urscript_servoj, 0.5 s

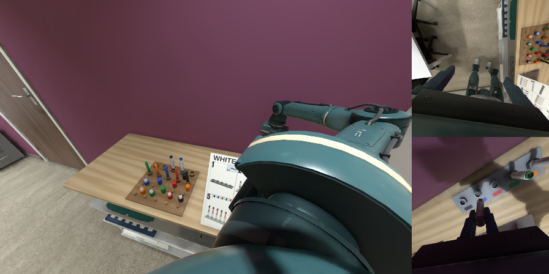R joints 88 114 -104 78 94 -75 47, 166 -705 167, 1 1 -100, -99 -11 -1, 19. L joints 125 38 -97 105 -60 98 -113, 393 140 443, 0 0 -100, 0 -100 0, 110. Torso joints 479. Base. Head -52 36. Camera 83 -69 623, 50 -64 -59, -79 -62 0
servoj([1.5442, 1.9885, -1.8195, 1.3691, 1.6492, -1.3038, 0.8284]) # right
rq_move(211) # right
servoj([2.1835, 0.6672, -1.6865, 1.8251, -1.0390, 1.7072, -1.9726]) # left
rq_move(0) # left
set_torso([0.479])
set_base([0.000, 0.000, 0.0000])
set_head([-0.9073, 0.6290])

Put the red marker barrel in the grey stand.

servoj([1.6028, 1.9999, -2.0106, 1.1809, 1.7243, -1.1782, 0.6233]) # right
rq_move(225) # right
servoj([2.1832, 0.6688, -1.6887, 1.8293, -1.0406, 1.7039, -1.9717]) # left
set_torso([0.481])
set_base([0.000, 0.000, 0.0001])
